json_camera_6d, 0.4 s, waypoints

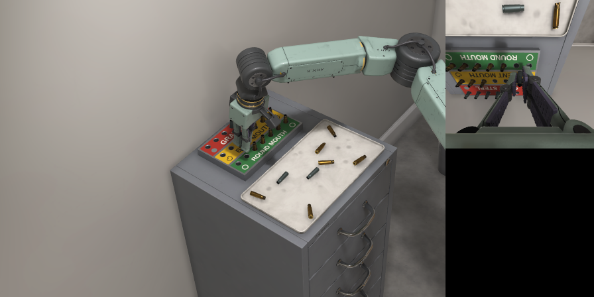R 54 -20 1670, -6 62 78, -66 56 -50, 9. Base. Camera 1998, -10 -73 -68
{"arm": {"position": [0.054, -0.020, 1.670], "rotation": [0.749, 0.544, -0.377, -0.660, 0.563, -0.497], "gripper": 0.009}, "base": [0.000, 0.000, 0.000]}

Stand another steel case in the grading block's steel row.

{"arm": {"position": [0.011, -0.065, 1.748], "rotation": [0.749, 0.545, -0.376, -0.660, 0.563, -0.497], "gripper": 0.007}, "base": [0.000, 0.000, 0.000]}
